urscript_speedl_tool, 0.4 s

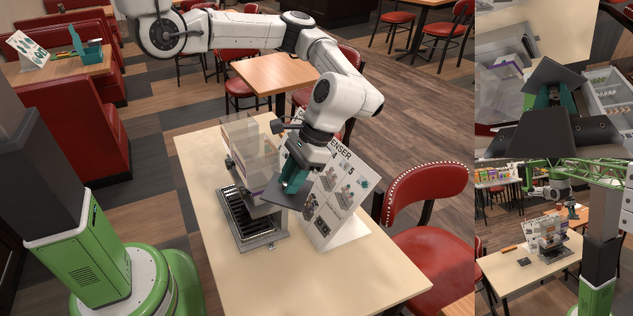R 78 462 457, -40 91 -13, 30 -1 -95, 25. Base. Camera 1549, -6 63 77, 100 9 0

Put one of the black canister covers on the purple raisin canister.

speedl(in_tool([-0.086, -0.140, -0.132, -0.34, 0.01, -0.72]), a=5)
rq_move(218)
set_base([0.000, 0.000, 0.000])
